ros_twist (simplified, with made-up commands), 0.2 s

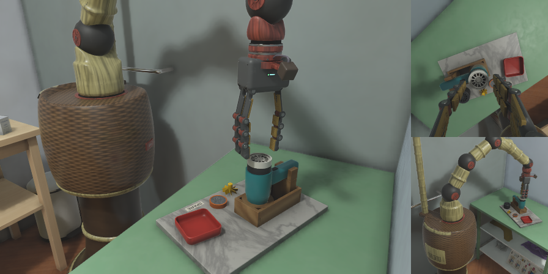R 618 -333 189, -1 0 -100, -82 -58 1, 65. Camera 652 -919 432, -23 90 -36, 97 24 -2

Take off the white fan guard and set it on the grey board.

twist: {linear: {x: 0.013, y: -0.001, z: 0.002}, angular: {x: -0.01, y: -0.01, z: 0.02}}
gripper: {position: 0.065}
